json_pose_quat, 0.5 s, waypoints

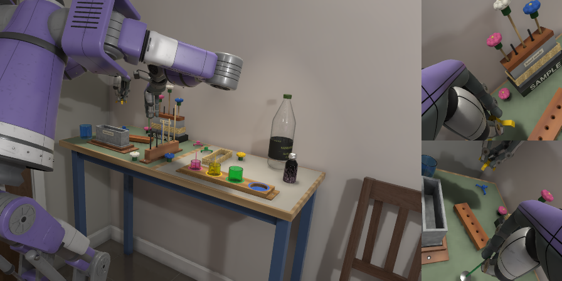R 456 -122 150, 0 1 -100, 82 58 1, 0, tips 15 39 124, 21 54 125, 4 52 125, -13 48 122. L 565 61 180, 0 0 -100, -91 41 0, 6, tips 15 -35 125, 22 -55 126, 3 -57 126, -13 -49 122. Base. Camera -682 -662 418, 93 24 -27, 27 -96 7
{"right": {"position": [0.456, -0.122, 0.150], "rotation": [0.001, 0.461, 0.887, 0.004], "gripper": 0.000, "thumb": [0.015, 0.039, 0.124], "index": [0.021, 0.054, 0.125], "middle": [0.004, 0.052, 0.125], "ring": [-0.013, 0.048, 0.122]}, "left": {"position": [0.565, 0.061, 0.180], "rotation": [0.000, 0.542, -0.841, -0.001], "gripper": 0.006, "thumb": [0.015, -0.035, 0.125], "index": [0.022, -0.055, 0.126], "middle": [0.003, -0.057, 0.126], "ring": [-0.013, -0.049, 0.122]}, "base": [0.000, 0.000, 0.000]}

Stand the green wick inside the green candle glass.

{"right": {"position": [0.448, -0.185, 0.239], "rotation": [0.006, 0.533, 0.846, 0.018], "thumb": [0.015, 0.040, 0.124], "index": [0.021, 0.053, 0.125]}, "left": {"position": [0.565, 0.061, 0.214], "gripper": 0.000, "thumb": [0.016, -0.042, 0.123], "index": [0.021, -0.051, 0.125], "middle": [0.004, -0.054, 0.125]}}
